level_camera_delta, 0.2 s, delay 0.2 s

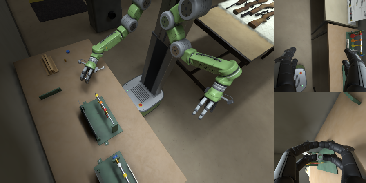R -264 827 535, -28 23 -93, -21 93 29, 0, tips 19 -8 130, 18 5 130, -18 12 130, -18 -13 130. L 452 687 300, -17 86 -48, -79 -41 -46, 126, tips 18 74 147, 18 -74 147, -18 -74 147, -18 74 147. Base. Camera 948, 10 86 50, 99 -12 0

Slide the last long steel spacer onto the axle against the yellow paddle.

R551495434471489477500t500502499i500497499m500496498r500504498 L500500500 B500500500
